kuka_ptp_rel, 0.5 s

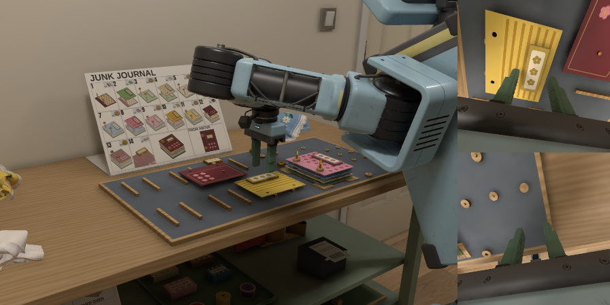R joints 127 47 -105 132 88 -80 -95, 377 -180 60, 0 0 -100, -1 -100 0, 31. L joints 135 50 -113 118 -86 75 -24, 449 227 66, -1 0 -100, 100 0 -1, 47. Torso joints 368. Base. Camera -486 1040 514, 76 -57 -32, -59 -81 3

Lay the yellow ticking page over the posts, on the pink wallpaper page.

L: PTP_REL {A1 -1.84, A2 -0.27, A3 -0.78, A4 -0.05, A5 -2.55, A6 -1.48, A7 0.85}
